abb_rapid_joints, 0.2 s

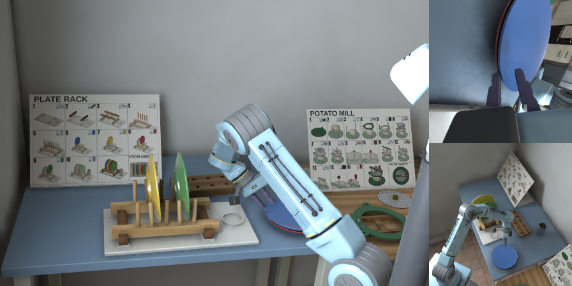R joints 0 50 -34 94 -33 86 19, 446 -256 881, -67 -24 -71, -67 -23 71, 23. Torso joints 467. Camera -153 886 1638, 52 -75 -40, -80 -59 6
MoveAbsJ [0.4,50.2,-34.4,94.1,-33.2,86.0,19.1], vmax, fine, tool0;
g_MoveTo 22.8;
Set_torso [466.6];

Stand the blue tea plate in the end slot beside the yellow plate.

MoveAbsJ [0.6,50.2,-34.3,93.9,-33.1,86.1,18.9], vmax, fine, tool0;
g_MoveTo 1.2;
